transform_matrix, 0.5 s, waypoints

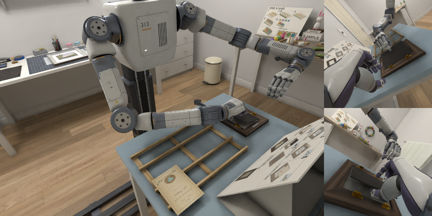R 444 206 45, 1 60 -80, 10 79 60, 19, tips 15 23 124, 15 70 125, 7 43 73, -10 40 64, -22 40 58. L 498 391 97, -1 -42 -91, 2 90 -43, 24, tips 15 -27 125, 21 -66 125, 4 -66 125, -13 -66 121, -28 -68 109. Base. Camera 813 -448 571, -69 45 -57, 59 80 -7
right matrix: -0.995 0.099 0.011 0.444 0.086 0.795 0.601 0.206 0.051 0.598 -0.800 0.045; gripper: 0.019; thumb: 0.015 0.023 0.124; index: 0.015 0.070 0.125; middle: 0.007 0.043 0.073; ring: -0.010 0.040 0.064; little: -0.022 0.040 0.058
left matrix: -1.000 0.021 -0.015 0.498 0.025 0.905 -0.425 0.391 0.004 -0.425 -0.905 0.097; gripper: 0.024; thumb: 0.015 -0.027 0.125; index: 0.021 -0.066 0.125; middle: 0.004 -0.066 0.125; ring: -0.013 -0.066 0.121; little: -0.028 -0.068 0.109
base: 0.000 0.000 0.000

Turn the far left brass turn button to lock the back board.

right matrix: -0.995 0.100 0.011 0.444 0.086 0.795 0.600 0.178 0.051 0.598 -0.800 0.048; gripper: 0.018; middle: 0.007 0.043 0.075; ring: -0.010 0.040 0.066; little: -0.021 0.039 0.060
left matrix: -1.000 0.021 -0.015 0.498 0.026 0.905 -0.424 0.390 0.005 -0.424 -0.905 0.098; gripper: 0.023; thumb: 0.015 -0.028 0.124; index: 0.021 -0.065 0.125; ring: -0.013 -0.065 0.121
